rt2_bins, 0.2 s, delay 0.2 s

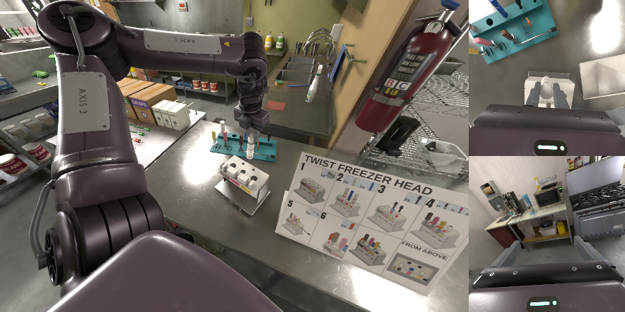R 111 -656 451, 49 -83 -26, -87 -43 -24, 110. L 515 304 260, 19 0 -98, -1 -100 0, 25. Base. Head 40 44. Camera 117 53 612, 55 47 -69, 65 -76 0

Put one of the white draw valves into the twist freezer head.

0 128 128 128 128 128 128 0 113 111 131 128 128 107 255 128 128 128 128 128
